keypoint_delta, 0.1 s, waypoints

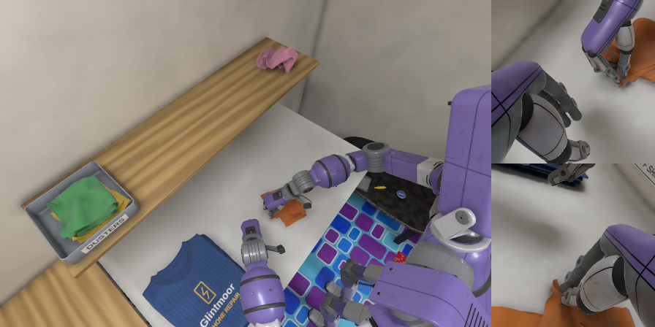R 113 1030 436, -2 100 -6, -99 -2 -15, 0, tips 16 42 125, 22 52 126, 3 47 125, -13 47 122. L 40 961 315, 10 99 5, 20 3 -98, 26, tips 15 -26 125, 21 -67 126, 4 -67 126, -13 -68 122. Base. Camera 1826, 0 83 56, 100 0 0

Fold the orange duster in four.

R500504500502500500502501500t505542473i496474486m503486492r500500500 L500500501501501495499500503t500500500i501501501m500499500r500500500 B500500500
